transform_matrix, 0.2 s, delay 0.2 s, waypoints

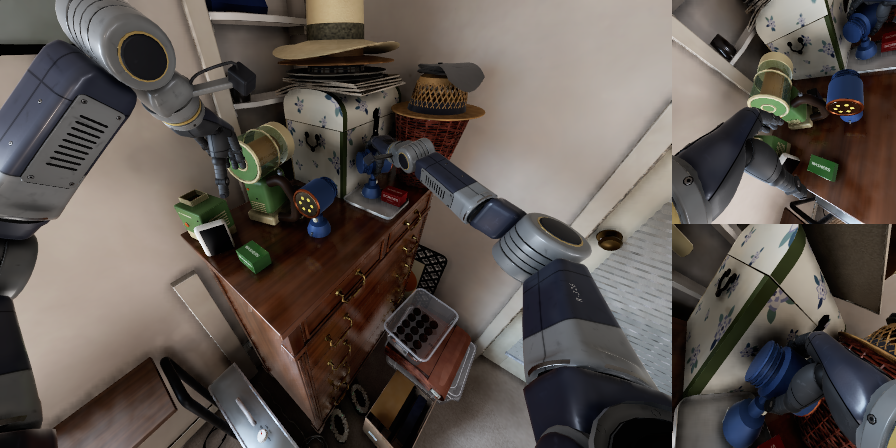R 836 -218 139, 59 11 -80, 79 14 60, 80, tips 15 0 125, 21 95 126, 4 96 126, -12 96 122, -28 94 108. L 543 134 250, 1 0 -100, -100 -1 -1, 96, tips 15 12 123, 21 -106 124, 4 -106 125, -13 -107 122, -28 -104 102. Camera 123 -38 448, 78 -6 -62, -9 -100 -2
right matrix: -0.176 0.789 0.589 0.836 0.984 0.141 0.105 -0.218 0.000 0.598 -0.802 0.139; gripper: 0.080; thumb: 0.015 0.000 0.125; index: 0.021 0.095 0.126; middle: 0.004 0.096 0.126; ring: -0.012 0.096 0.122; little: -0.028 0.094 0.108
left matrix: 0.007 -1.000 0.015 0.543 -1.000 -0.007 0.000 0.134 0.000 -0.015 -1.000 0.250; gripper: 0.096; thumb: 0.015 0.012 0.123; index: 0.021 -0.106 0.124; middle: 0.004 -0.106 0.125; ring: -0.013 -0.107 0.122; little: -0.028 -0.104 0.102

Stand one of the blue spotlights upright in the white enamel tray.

right matrix: -0.168 0.790 0.590 0.836 0.986 0.137 0.098 -0.218 -0.004 0.598 -0.802 0.135; gripper: 0.083; thumb: 0.015 -0.002 0.125; index: 0.021 0.097 0.126; middle: 0.004 0.098 0.126; ring: -0.012 0.099 0.122; little: -0.028 0.096 0.107
left matrix: 0.005 -1.000 0.009 0.542 -1.000 -0.005 -0.001 0.135 0.001 -0.009 -1.000 0.250
